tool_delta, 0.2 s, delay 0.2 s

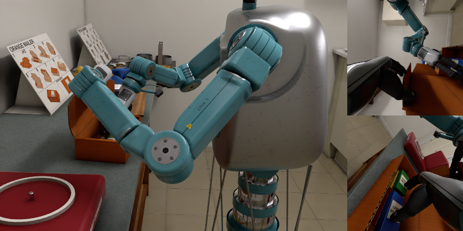R -180 460 1148, -34 93 10, -33 -2 -94, 86, tips 15 -3 125, 21 98 126, 4 98 125. L -231 301 1078, -48 55 68, -46 50 -73, 58, tips 15 -14 125, 21 -85 126, 4 -88 126. Base. Camera 1317, 1 33 94, 100 -4 0

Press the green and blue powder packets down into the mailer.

R503498509501501500485t504504501i502496501m500500500 L484502492502521474520t500514498i500491499m500494499 B500500500
